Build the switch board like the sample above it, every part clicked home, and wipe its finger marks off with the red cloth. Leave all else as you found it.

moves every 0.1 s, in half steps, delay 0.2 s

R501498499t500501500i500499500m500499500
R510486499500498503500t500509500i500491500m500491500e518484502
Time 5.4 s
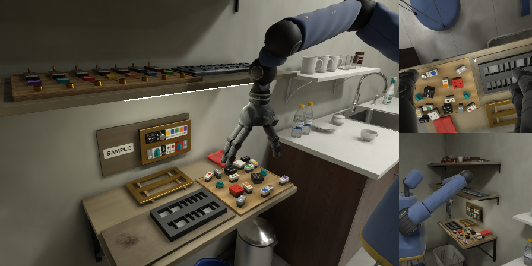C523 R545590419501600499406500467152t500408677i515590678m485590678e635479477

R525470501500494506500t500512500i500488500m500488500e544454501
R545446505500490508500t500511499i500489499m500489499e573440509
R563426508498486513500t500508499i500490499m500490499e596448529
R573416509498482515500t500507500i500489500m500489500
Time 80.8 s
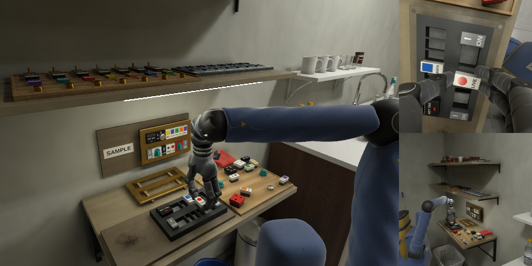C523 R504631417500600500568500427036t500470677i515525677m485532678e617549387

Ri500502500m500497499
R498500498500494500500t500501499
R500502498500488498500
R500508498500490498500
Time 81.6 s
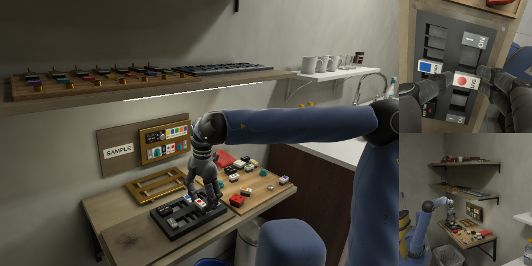C523 R504634417501600500573499431036t500470676i515526677m485531678e617549389

Rt500506499i500499500m500492499
Rt500503500i500502501m500493499
Rt500501500i500503501m500494499
Rt500501500i500504501m500495499
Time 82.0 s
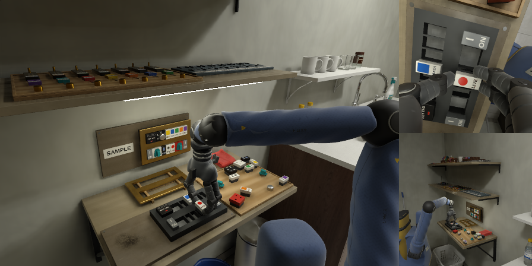C523 R504635417501600500573500431034t500471676i515523676m485532679e618550390

R496498499t500501500
R496500499t500501500i500503501m500496499
R496504499500498498500
R498506498
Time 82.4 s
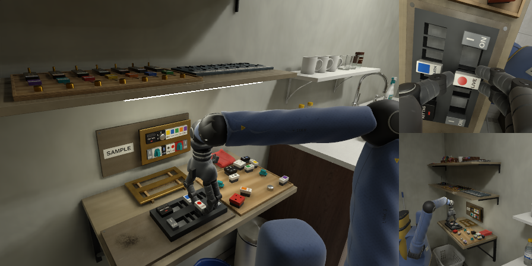C523 R504635417501600500573500431037t500470677i515526677m485532679e617550390

R498504498500500500500t500501499i500501500m500497499
R498502498
R498504498
R498504498t500502500m500495499
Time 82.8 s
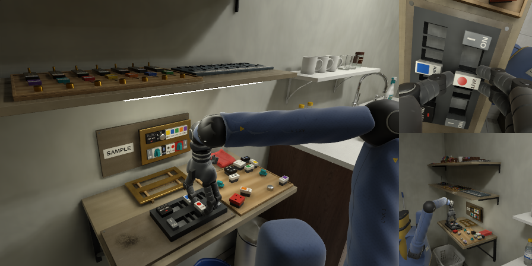C523 R504636417501600500573499432038t500469676i515527678m485532678e617550391

Rt500504499i500497499m500493498
Rt500506499i500495499m500491498
Ri500496499
Rt500504499i500499500m500493499
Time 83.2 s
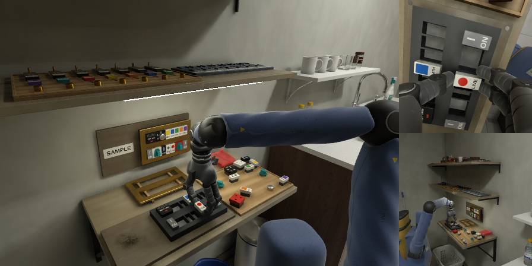C523 R504637417501600500573499432035t500471676i515525677m485532678e617550391

Rt500506498i500499499m500490498
R498500498498500498500t500517494i500490497m500481495
R498502498497500495500t500529488i500481493m500471491
R498506498495500491500t500534485i500479492m500467488
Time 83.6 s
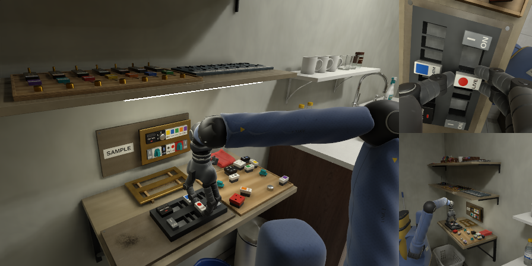C523 R504637417501600499573498432032t500472676i515522676m485532678e617550391

R498512498491500489500t500533485i500485495m500464487
R498518498t500531486i500494499
R502520498t500529488i500500501m500465488
R505516497t500527489i500496498m500471491
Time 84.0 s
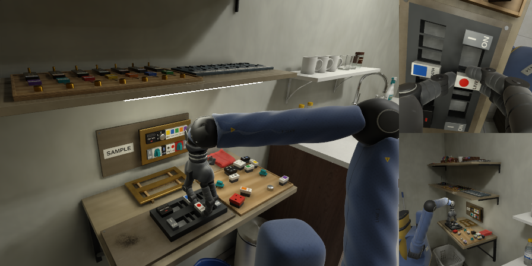C523 R503639417507600495573491432023t500475675i515508672m485533678e611549390

Rt500525490i500497498m500472491
Rt500524491i500497499m500473492
Ri500498499
Rt500518494m500479495
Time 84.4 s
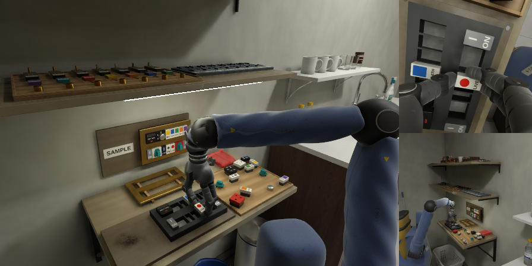C523 R504639417506600495573493432024t500475675i515509672m485533678e612550391

R503508496t500506498i500499500m500493499
R503502496t500499500i500501500m500501500
R503500496t500498500i500502500m500502500
R503500496498500498500t500497500i500504500m500503500
Rt500497500i500505501m500504500
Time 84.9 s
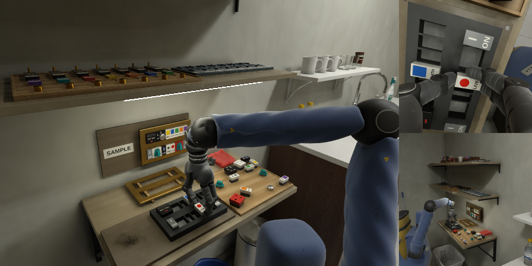C523 R504639417506600495573492432026t500473675i515509672m485535679e612549390

R501498496t500491501i500522504m500505499
R499482496t500489502i500522505m500501500
R498464498t500489502i500518504m500498499
R501458494500502500500t500497501i500509502
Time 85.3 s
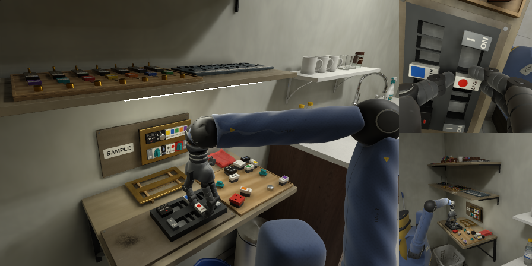C523 R504638417507600494573491432041t500467675i515522675m485539678e611549389

R506464487t500501500
R517480476500506500500m500499500
R525492465500508500500t500502500
R527500465500508500500i500501500
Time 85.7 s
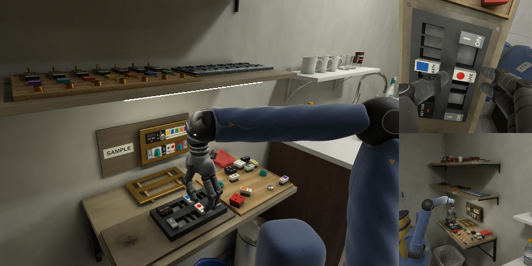C523 R505631416506600494572491431052t500461677i515535678m485537678e612547383

R518504472e528504502
R508508485500502498500
R499508492
R498510498
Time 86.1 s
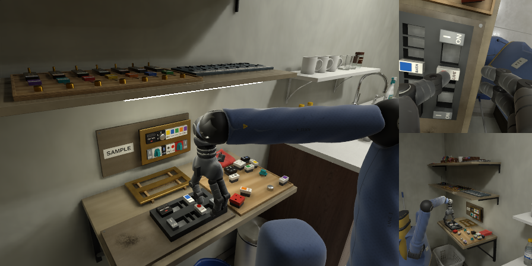C523 R511631410506600494569492428051t500463677i515536678m485536678e618547383

R500510498
R500514498
R501520496
R501524496
